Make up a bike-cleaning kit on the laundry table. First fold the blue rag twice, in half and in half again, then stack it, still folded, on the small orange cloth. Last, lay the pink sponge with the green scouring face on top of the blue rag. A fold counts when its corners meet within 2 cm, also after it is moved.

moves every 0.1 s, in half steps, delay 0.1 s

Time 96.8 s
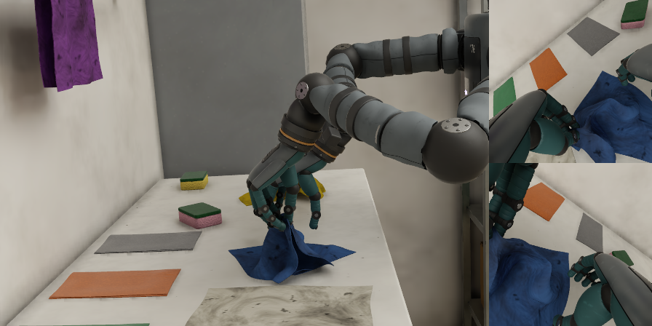C511 R517589544497600495402498522062t515509624i521586625m504586625r487584622l473586610e555520605 L511577511519598507596482480000t515459624i521447626m504449625r487453621l472451609e564541449

R502508501t500509500i500495500m500499500
R503508500t500501500i500498500m500499500
R503508500t500505500i500497500m500498500
R503508503t500497500i500501500
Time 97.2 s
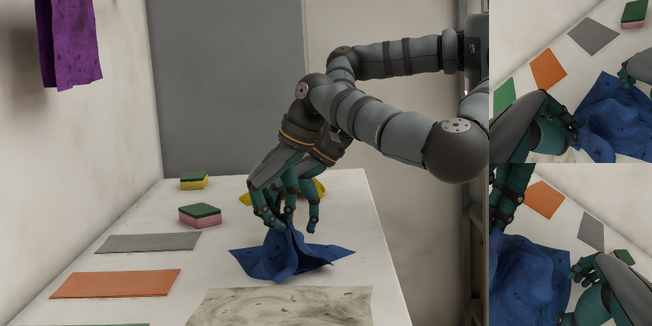C511 R516591544497600495402498522054t515514624i521582625m504583625r487583622l472585609e555521604 L511577511519598507596482480000t515459624i521447626m504449625r487453621l472451609e564541449

R503508503i500501500
R502508501i500501500
R501510498
R503514500
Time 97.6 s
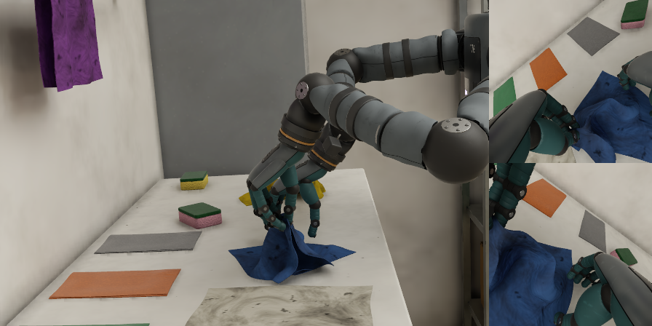C511 R516593544497600495402498522056t515512624i521583625m504583625r487583622l472585609e555523604 L511577511519598507596482480000t515459624i521447626m504449625r487453621l472451609e564541449

R503518500
R503520497
hold
hold
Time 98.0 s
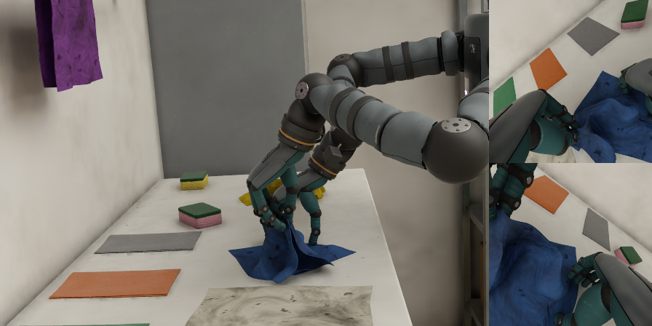C511 R516597543497600495402498522056t515512624i521583625m504583625r487583622l472585609e555525603 L511577511519598507596482480000t515459624i521447626m504449625r487453621l472451609e564541449

R503500503
hold
Rt500499500i500501500m500501500r500501500l500501500
R502502501
R502504501t500498500
R502506501
R503508500
